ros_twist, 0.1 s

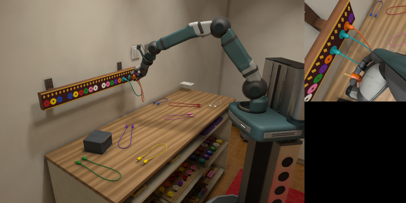R 648 -333 1138, 83 12 -55, -38 -60 -71, 3, tips 18 33 107, 18 58 108, 7 45 63. Base. Camera 710 968 1506, -13 -92 -37, -99 15 0

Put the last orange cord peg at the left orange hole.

twist: {linear: {x: 0.141, y: -0.130, z: -0.099}, angular: {x: 0.38, y: -0.08, z: -0.71}}
gripper: {position: 0.000}
thumb: {thumb_x: 0.000, thumb_y: 0.000, thumb_z: 0.000}
index: {index_x: 0.000, index_y: 0.000, index_z: 0.000}
middle: {middle_x: 0.000, middle_y: 0.000, middle_z: 0.000}
cmd_vel: {linear: {x: 0.000, y: 0.000}, angular: {z: 0.00}}
